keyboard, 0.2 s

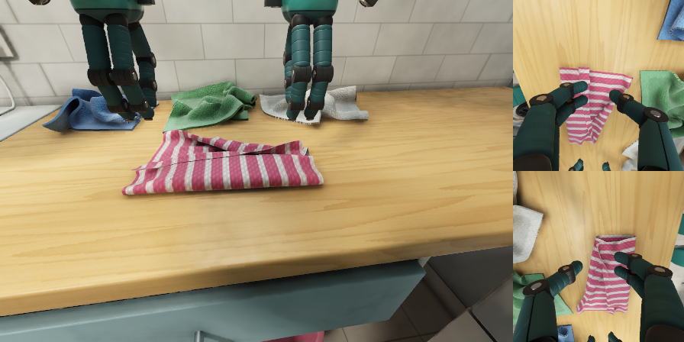R 55 91 300, 0 100 -1, 8 -1 -100, 45, tips 0 -32 145, 12 30 147, -12 31 146. L -149 89 287, 1 100 0, -8 0 100, 31, tips 0 24 145, 12 -24 146, -12 -23 146. Base. Head -11 35. Camera 1059, 0 57 82, 100 0 0

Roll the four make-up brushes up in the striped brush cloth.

R> a9 f5 s4 k3 z5 L> a1 w2 x1
